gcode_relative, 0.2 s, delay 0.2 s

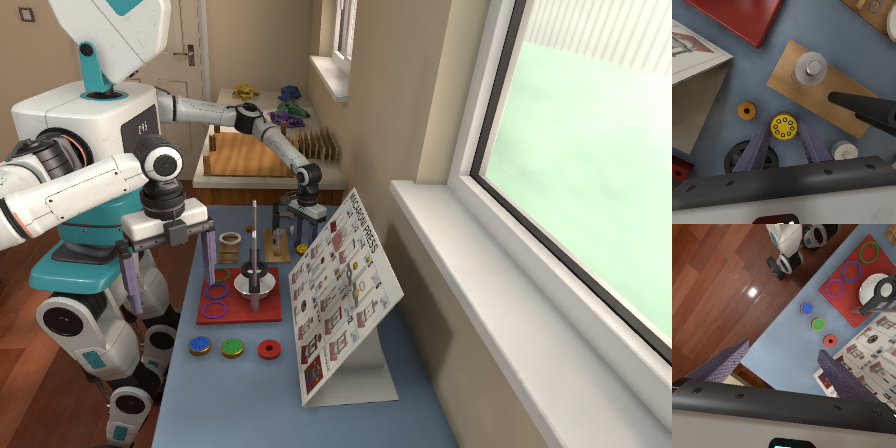R 340 -390 267, 0 0 -100, 73 69 0, 128. L 551 169 21, 0 0 -100, -76 65 0, 50. Base. Camera 596 -1013 786, 4 87 -49, 100 1 9

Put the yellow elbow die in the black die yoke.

T2 G91 G1 X-3.2 Y-27.3 Z32.5 A-0.1 B-0.1 C1.7 S39.7
